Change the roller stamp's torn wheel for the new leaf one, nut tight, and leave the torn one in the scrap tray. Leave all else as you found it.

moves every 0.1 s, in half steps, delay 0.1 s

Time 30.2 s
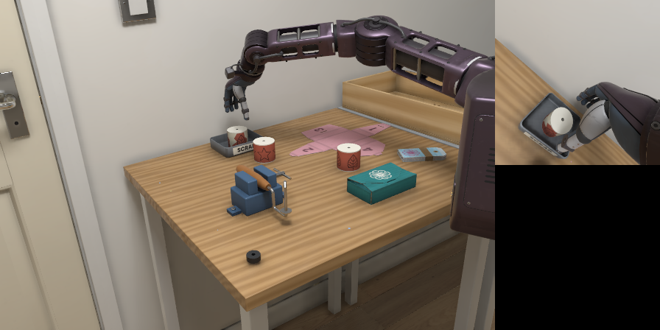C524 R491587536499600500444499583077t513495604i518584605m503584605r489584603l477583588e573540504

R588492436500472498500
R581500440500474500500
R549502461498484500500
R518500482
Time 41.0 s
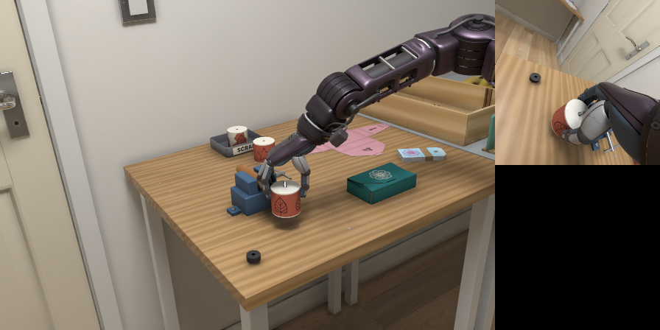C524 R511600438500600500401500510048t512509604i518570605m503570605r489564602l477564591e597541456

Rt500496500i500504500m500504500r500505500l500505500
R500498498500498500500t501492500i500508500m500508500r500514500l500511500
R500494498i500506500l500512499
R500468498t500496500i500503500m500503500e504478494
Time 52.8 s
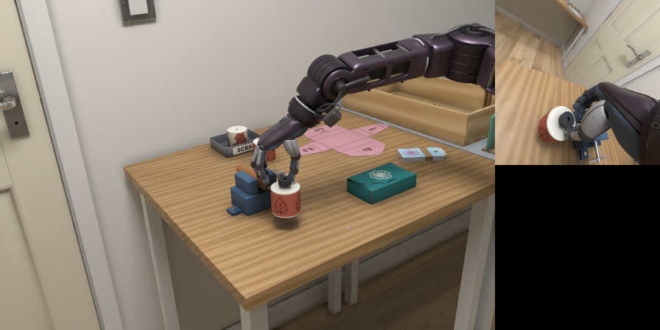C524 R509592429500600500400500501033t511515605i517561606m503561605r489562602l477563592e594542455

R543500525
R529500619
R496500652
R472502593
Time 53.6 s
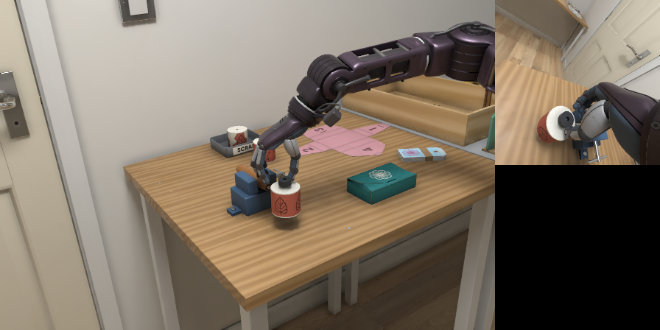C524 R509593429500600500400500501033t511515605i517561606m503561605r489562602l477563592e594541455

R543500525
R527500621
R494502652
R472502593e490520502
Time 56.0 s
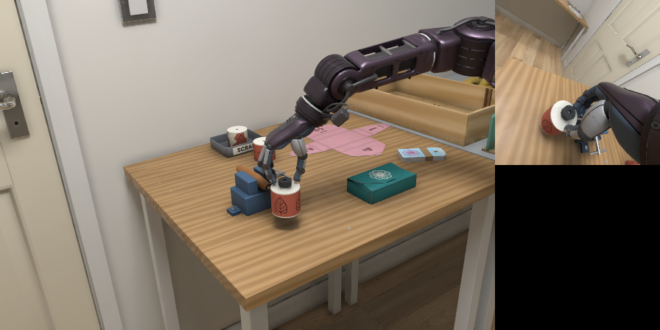C524 R511593438500600500400500501031t513518605i517561606m503561605r489562602l477563592e599542457

R500500500
hold
R498500496500498500500t500505500i500494500m500495500r500496500l500495500
R498500496502484500500
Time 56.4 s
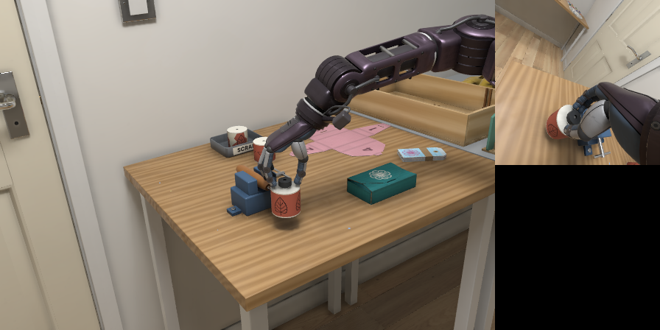C524 R511593438500600500400500501030t513518605i517561606m503561605r489561602l477563592e599542457

R500500498500472500500t500505500i500494500m500495500r500496500l500495500
R500500498500478500500t500505500i500494500m500495500r500496500l500495500
R500500498t500499500i500494500m500495500r500496500l500495500
Rt500501499i500498499m500500499r500493500l500494500
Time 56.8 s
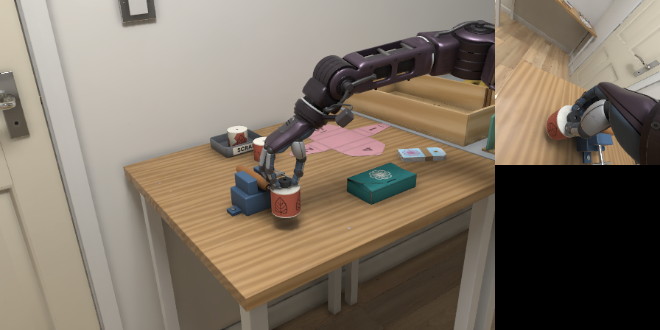C524 R511593438500600500401500487020t513522605i517554606m503555606r489555602l477555592e599545458

Rt501514496i500493498m500498499r500494500
Rt502527490i500488495m500495498
R500498498500506500500t503533485i499483493m500492497e500488496
R498498498500532500500t503531486m501491496
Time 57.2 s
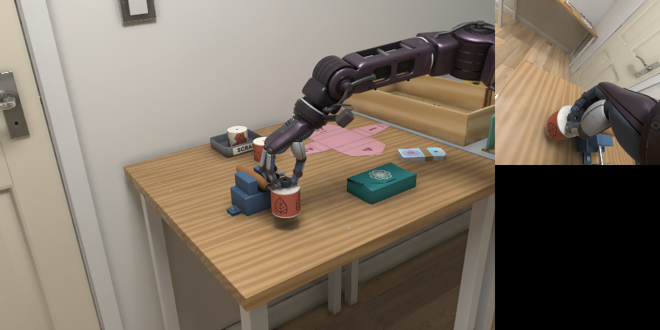C524 R511593438500600500401500488016t513525604i518553605m503555605r489549602l477551592e599544458

R498498498500562500500i499482493m501490496r500499500l500499500
R498498498502580500500t505530486
R498498500502584500500
R498498500500584500500t509530486i497484493m500488495
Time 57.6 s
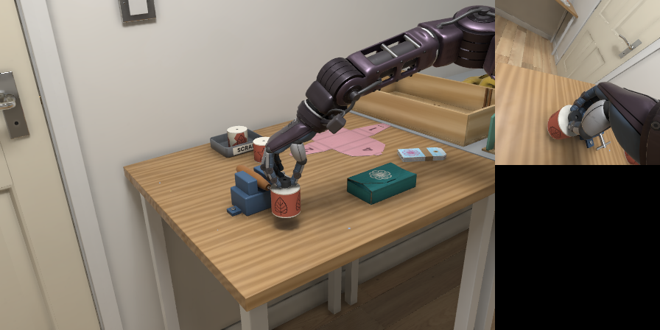C524 R511593437500600500407500537015t508526603i520551605m504556605r489548602l477550592e595535452

R498498500500586500500
R500498502500586500500t513529486
R502498502502584500500e449476441
R506498504502586500500t507528487i498485494m501484494r501495499l500498500e448474433
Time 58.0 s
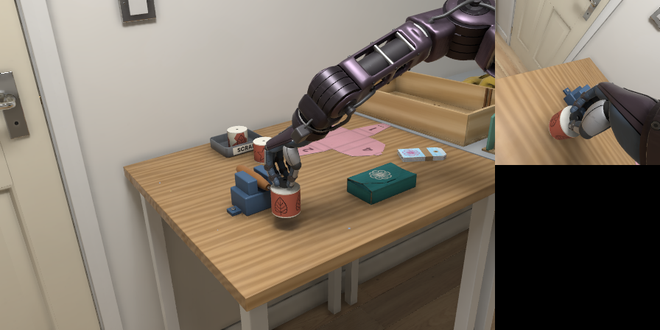C524 R510593437500600499438500578011t513529603i519548604m503557605r489549602l477550592e585530442

R510498504500580500500t500519491m501482493r501494497
R514496498498552500500t497512494i499487495m501489497r501496499l500498500
R516498496500522498500t497513493i499487495m501488496l500498500
Rt497514492l500498500
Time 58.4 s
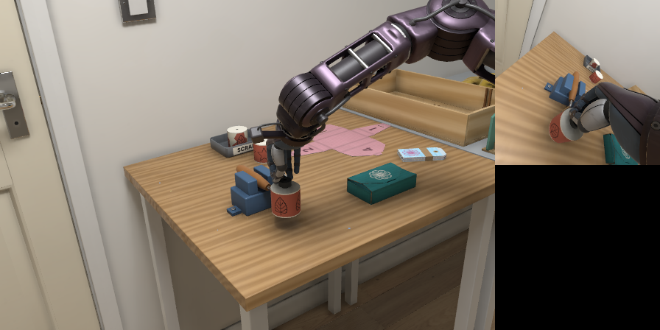C524 R509593438499600500478500597000t520542599i517545604m504554606r490548602l477548592e579529434

Rt497515492i500486494l500498500
Rm500487495r500496498
R508496498500500502500i501485493l500499500
Rt497515491i500484493m499486495l500499500
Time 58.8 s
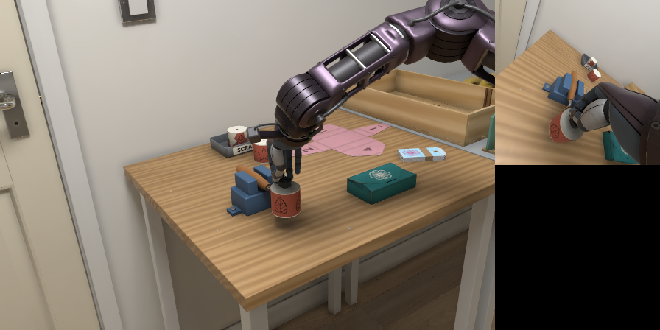C524 R509593438499600501478499598000t520543599i516546605m505554606r489547602l477546592e578529434

Ri501483493l500499500
Rt497516491l500499500
R508498496m500486494l500499500
Ri501482492l500498500
Rt497517490
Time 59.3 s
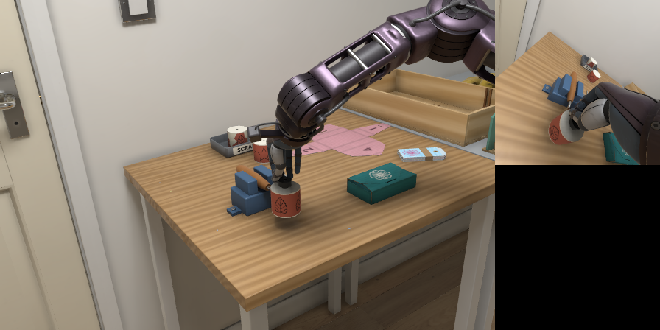C524 R509593438497600502478498598000t520543600i515546605m503552606r489546601l476544592e578529434

R504498498500500500500t498516489i501483492
Ri498482492m501486494
Rt497515489i498482492
Rt497514489i498483492
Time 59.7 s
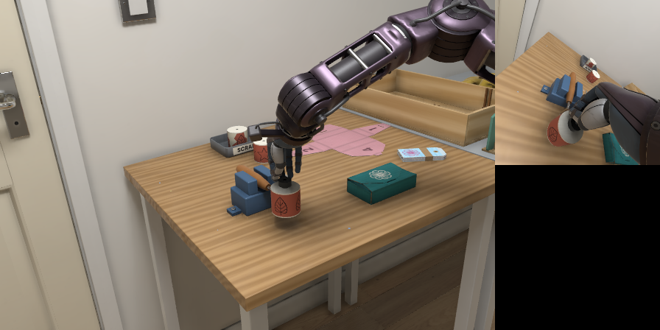C524 R509592439497600502478497598000t520543599i520547606m504550606r490544600l476543592e578529434

Ri495483493
R502498496500500500500i493485494
Rt501507494i494493497
Rt502504497i497495497
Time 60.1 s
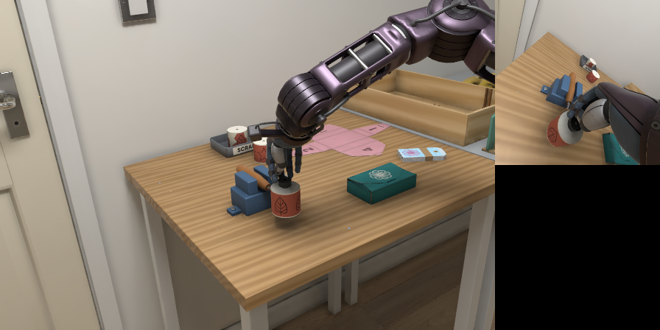C524 R509592440497600503479497598000t513551593i519539603m504549606r490544600l476543592e578529434

Rt503503497i499493495
Rt504503498i500493495
Rt503502498i500495496
R506500490498500498500t501499501i499499499m500492496r500502501l500502500
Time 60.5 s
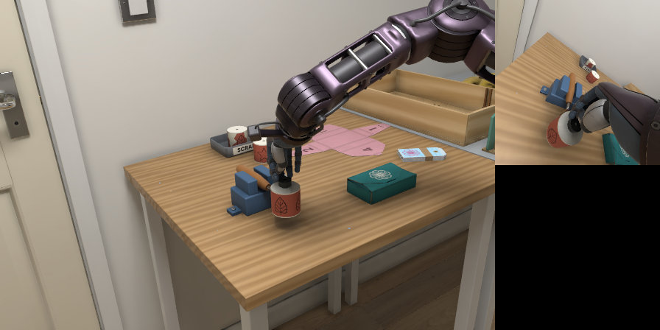C524 R509592440497600503479496598000t513551593i519536600m504548606r490544600l476543592e578529434

R514504486494502494500t499483507i500511503m499502498r500510502l498508501
R516504484t498465511i501527506m499513500r500517502l499519501
R512504486496498494500t499461510i501529505m500513499r500518501l500520500
R508508492t500464507i499526502m500513499l501513499
